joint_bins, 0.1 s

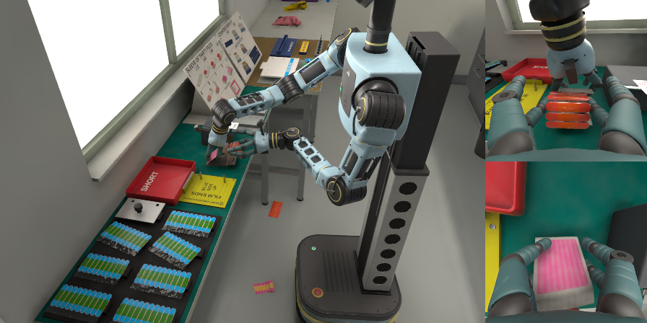R joints 47 5 -52 68 19 -94 133, 570 -77 834, 26 -19 -95, -3 -98 19, 41, tips 18 -29 131, 19 28 131, -19 29 131, -19 -27 131. L joints 7 2 -61 94 -70 -62 168, 486 -49 895, 99 -2 -15, -2 -100 -3, 112, tips 19 66 131, 19 -66 131, -19 -29 132, -19 37 132. Torso joints 712. Base. Camera 335 1083 1675, 9 -79 -60, -100 -8 -3

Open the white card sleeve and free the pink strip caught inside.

128 128 128 128 128 128 128 93 128 128 128 128 128 128 128 128 128 128 128 128 128 125 128 125 125 124 129 255 128 128 128 128 128 128 128 128 128 128 128 128 128 128 128 128
